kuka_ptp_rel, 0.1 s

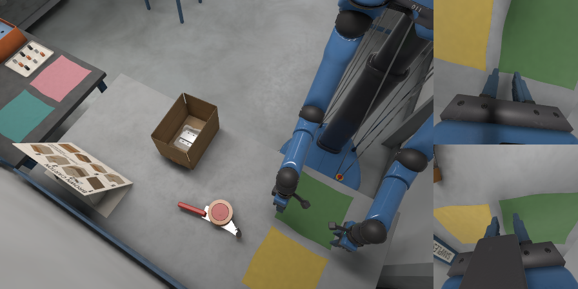R joints -4 29 77 8 -97 97, 634 -144 103, 15 15 -98, -99 3 -14, 32. L joints -9 35 65 9 -94 100, 649 92 94, 8 -17 -98, -100 0 -8, 31. Torso joints 727. Base. Camera 963 -202 1239, -35 -25 -90, -50 87 -5

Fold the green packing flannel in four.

R: PTP_REL {A1 -0.08, A2 2.51, A3 -6.71, A4 0.51, A5 2.07, A6 -0.38}
L: PTP_REL {A1 0.01, A2 2.20, A3 -6.06, A4 0.18, A5 2.45, A6 -0.62}
